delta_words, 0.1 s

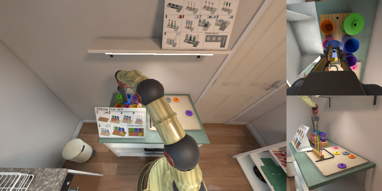R -163 712 583, 1 100 -1, 5 1 100, 16. Base. Camera 915, 0 75 67, 100 0 0

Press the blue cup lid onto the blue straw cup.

R left 4 down 1 away 1 tipaway 0 close 16 B500500500
